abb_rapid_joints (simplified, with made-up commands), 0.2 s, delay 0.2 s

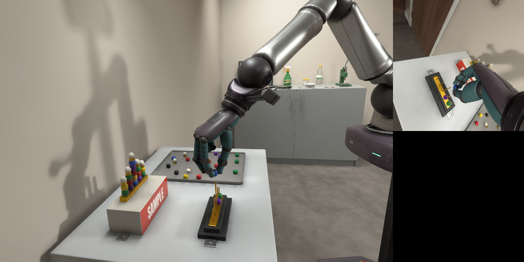R joints 1 38 29 87 -40 25 29, 634 212 122, 0 0 -100, 94 33 0, 7, tips 15 36 124, 23 58 125, 6 57 125, -10 43 56, -22 42 51. Torso joints 634. Base. Camera 691 768 365, -3 -96 -26, -100 5 -5
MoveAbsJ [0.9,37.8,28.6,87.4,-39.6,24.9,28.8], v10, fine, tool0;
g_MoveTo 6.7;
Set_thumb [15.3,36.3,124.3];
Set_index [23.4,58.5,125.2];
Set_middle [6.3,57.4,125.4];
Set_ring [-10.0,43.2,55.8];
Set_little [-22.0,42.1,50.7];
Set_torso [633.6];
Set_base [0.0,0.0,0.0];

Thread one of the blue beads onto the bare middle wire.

MoveAbsJ [-1.2,38.2,27.1,87.5,-40.4,24.1,30.8], v50, fine, tool0;
g_MoveTo 0.0;
Set_thumb [14.6,47.7,120.8];
Set_index [23.1,53.5,123.8];
Set_middle [5.8,50.9,122.2];
Set_ring [-10.2,43.4,55.7];
Set_little [-21.6,42.1,50.6];
Set_base [0.0,0.1,0.0];
